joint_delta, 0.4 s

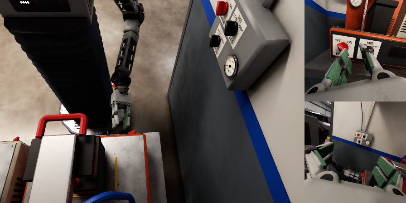R joints 38 26 -14 112 -60 81 -38, 457 -45 1370, -26 96 -7, 97 25 -4, 112. L joints -33 17 -5 117 -115 -15 -28, 498 281 955, 100 0 1, -1 -90 43, 34. Torso joints 466. Camera 823 341 1691, -50 10 -86, 9 99 6

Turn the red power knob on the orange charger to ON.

R501500500500500500501500 L498577509492552472680500
